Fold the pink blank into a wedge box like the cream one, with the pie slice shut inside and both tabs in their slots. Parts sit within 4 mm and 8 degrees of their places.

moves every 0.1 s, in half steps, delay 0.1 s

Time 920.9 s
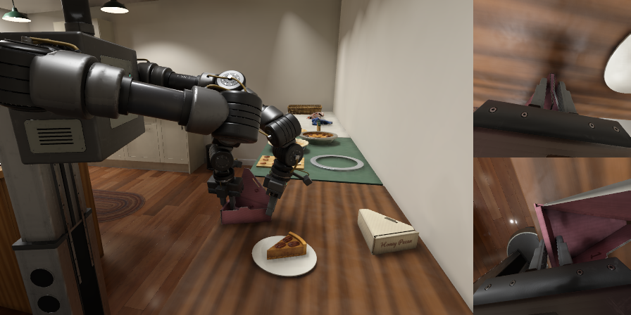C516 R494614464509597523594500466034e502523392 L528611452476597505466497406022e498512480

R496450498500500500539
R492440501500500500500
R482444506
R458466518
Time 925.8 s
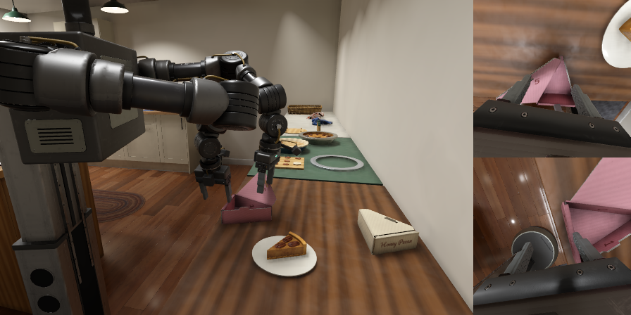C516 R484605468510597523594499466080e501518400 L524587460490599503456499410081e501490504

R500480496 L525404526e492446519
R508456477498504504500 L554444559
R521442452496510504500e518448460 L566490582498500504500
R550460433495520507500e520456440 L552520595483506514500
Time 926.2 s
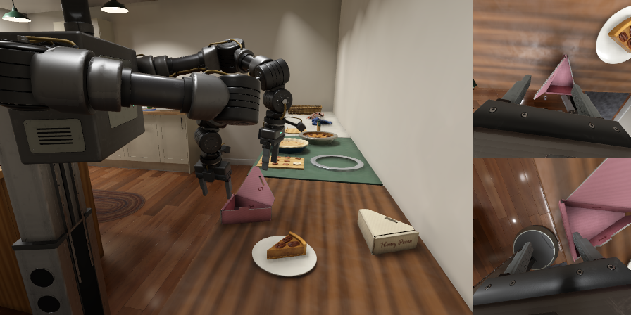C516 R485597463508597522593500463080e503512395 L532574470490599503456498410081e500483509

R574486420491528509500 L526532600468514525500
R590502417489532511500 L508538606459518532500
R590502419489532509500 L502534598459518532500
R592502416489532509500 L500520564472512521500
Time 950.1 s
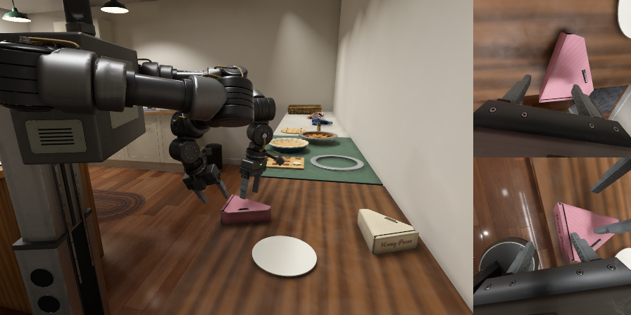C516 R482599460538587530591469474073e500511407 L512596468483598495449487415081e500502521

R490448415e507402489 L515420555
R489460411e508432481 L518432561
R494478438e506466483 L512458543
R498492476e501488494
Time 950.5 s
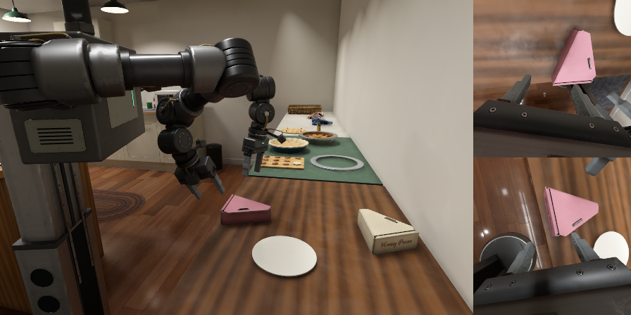C516 R480590445538587530591469474073e501497404 L515583478483599495449487415081e497492530

hold
hold
hold
hold
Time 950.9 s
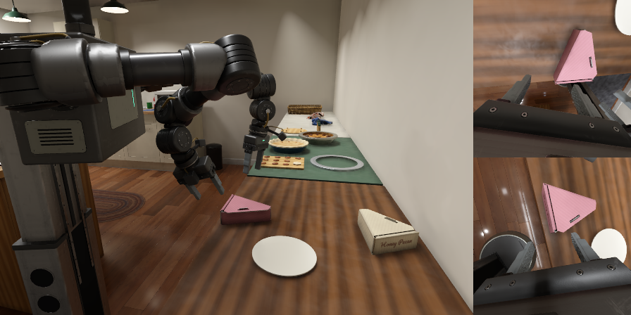C516 R481590445538588529591469474073e501496404 L515583478483598496449487415081e497492530

hold
L500500500
hold
hold
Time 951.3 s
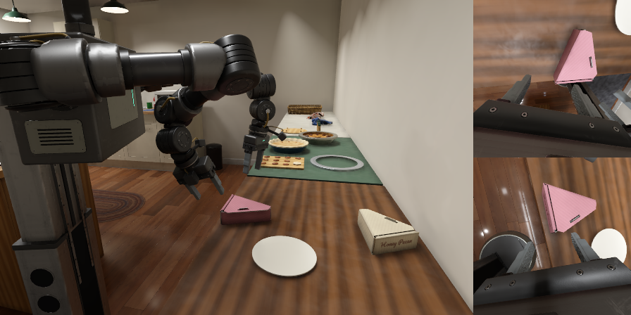C516 R480590445538588529591469474073e501496404 L515583478483598496449487415081e497492530

hold
hold
hold
hold
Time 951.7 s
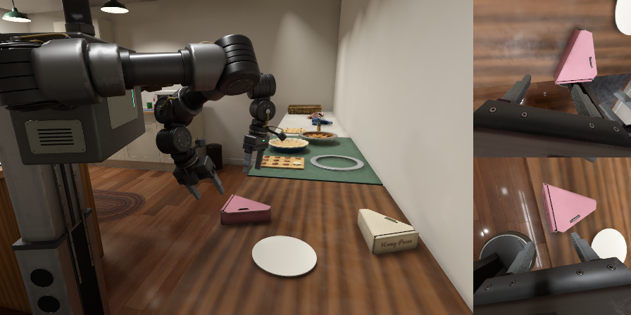C516 R480590445538588529591469474073e501496404 L515583478483598496449487415081e497492530

done
